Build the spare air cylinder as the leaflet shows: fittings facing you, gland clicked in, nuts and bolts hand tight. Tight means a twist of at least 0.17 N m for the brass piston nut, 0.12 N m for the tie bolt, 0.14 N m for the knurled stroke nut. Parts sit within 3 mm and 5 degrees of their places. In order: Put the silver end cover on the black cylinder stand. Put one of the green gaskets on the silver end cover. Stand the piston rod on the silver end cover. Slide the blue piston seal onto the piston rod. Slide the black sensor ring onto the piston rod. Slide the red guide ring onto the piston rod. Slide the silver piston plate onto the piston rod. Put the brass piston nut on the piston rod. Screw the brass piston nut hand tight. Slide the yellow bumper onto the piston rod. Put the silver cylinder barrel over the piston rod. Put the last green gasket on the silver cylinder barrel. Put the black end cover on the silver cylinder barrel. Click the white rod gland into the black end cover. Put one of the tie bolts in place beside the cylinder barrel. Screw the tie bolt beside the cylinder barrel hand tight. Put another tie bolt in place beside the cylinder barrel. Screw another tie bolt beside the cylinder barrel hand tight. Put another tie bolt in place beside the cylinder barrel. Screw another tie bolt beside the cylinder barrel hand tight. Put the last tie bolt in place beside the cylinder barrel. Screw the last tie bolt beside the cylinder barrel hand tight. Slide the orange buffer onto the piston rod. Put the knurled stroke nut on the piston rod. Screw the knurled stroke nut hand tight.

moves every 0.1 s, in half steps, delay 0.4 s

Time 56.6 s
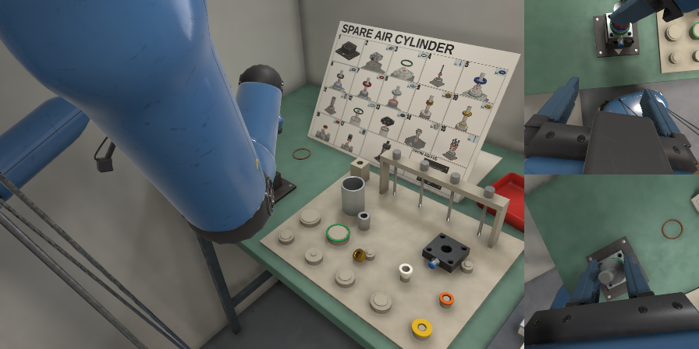C538 R474635438479587545591501541036e479574333 L442624420545587522545500411094e375572337

R500502498500500500514
R500502498500500500511
hold
R500502500
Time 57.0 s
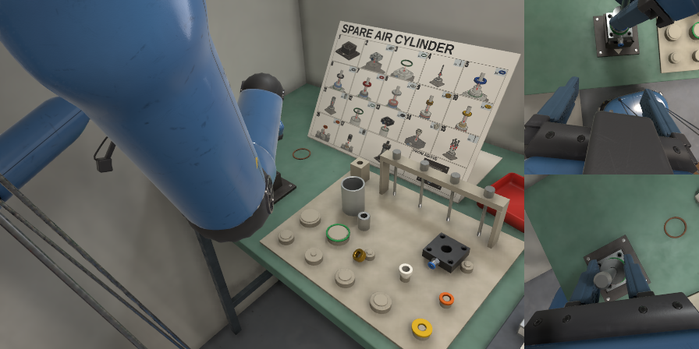C538 R474637439479587545591501541036e479574333 L442624420545587523545500411094e375572337

R500496500
R500480500
R503468494498496498490
R521478468489484491500
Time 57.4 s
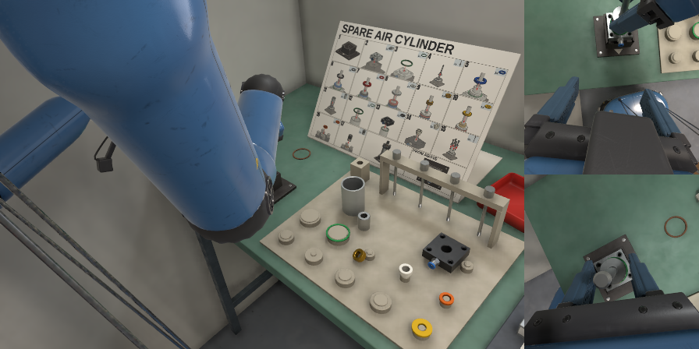C538 R474637438479587545591501541047e479574333 L442624420545587522545500411094e375573337

R542500438478472482500
R553516423469460475500
R556522418463452471500
R558522418463450467500
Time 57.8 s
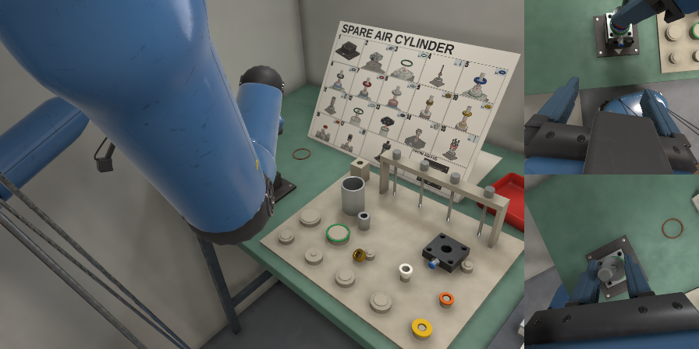C538 R476633435480589541589499545037e479574332 L442624420545587522545500411094e375572337

R560522418464450465500
R562520418466448461500
R565518419472448459500
R565518421478448456500
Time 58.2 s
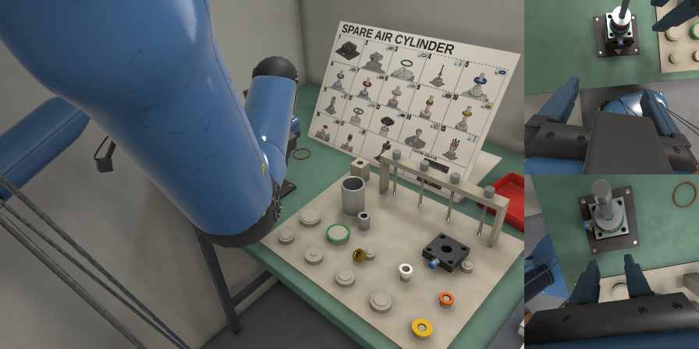C538 R486636420488598516572498569037e481574332 L442624420545587522545500411094e375573337

R565518423481448454500
R567520423483446453500
R567524425486448455500
R563530430490456459500
